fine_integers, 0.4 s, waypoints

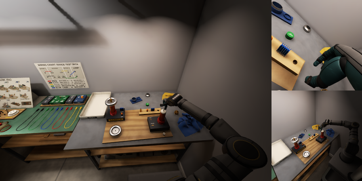R 560 -118 973, 7 0 -100, 99 -10 7, 17, tips 12 18 105, 13 60 105, 5 37 62. Base. Head -3 34. Camera 28 153 1513, 82 -5 -56, -6 -100 0
55977,-11763,97296,22981,20701,840,1739,1240,1819,10460,1307,5983,10540,493,3652,6201,0,0,0,-591,5992

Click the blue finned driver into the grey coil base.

61422,-8921,93345,20181,20947,-3090,1489,1252,1965,10422,1294,5856,10498,490,3662,6203,14,-26,-1,-614,5993
